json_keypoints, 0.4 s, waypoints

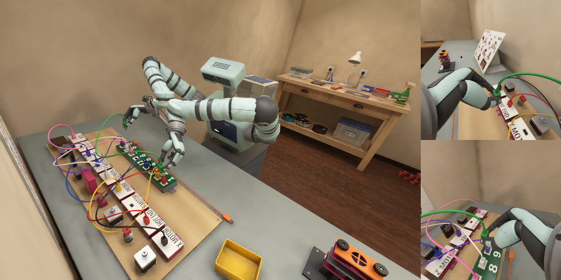R 581 -215 165, 70 1 -71, 1 -100 0, 5, tips 13 27 104, 14 50 105, 6 38 53. L 648 142 184, 71 0 -71, 0 -100 0, 4, tips 13 -27 105, 13 -50 106, 5 -38 53. Base. Camera 917 521 565, -68 -53 -51, -67 74 12
{"right": {"points": [496.6, -215.5, 249.8, 581.1, -202.6, 164.7, 581.2, -227.2, 164.6], "thumb": [13.3, 26.6, 104.4], "index": [13.9, 49.7, 105.5], "middle": [5.5, 38.0, 52.6]}, "left": {"points": [563.1, 141.7, 269.0, 648.1, 130.0, 184.2, 648.0, 154.4, 184.3], "thumb": [13.1, -26.7, 104.6], "index": [13.0, -49.7, 105.6], "middle": [5.4, -37.7, 53.1]}, "base": [0.0, 0.0, 0.000]}

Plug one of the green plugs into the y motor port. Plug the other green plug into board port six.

{"right": {"points": [501.5, -249.7, 242.0, 586.0, -239.2, 156.9, 586.1, -259.2, 156.9], "thumb": [14.9, 40.9, 99.7], "index": [15.8, 35.5, 100.2], "middle": [5.5, 37.4, 53.2]}, "left": {"points": [614.4, 94.5, 207.3, 701.8, 87.1, 124.8, 701.5, 107.1, 125.1], "thumb": [15.0, -41.7, 99.6], "index": [16.2, -34.3, 99.8], "middle": [5.4, -37.2, 53.8]}, "base": [0.2, -0.2, 0.000]}
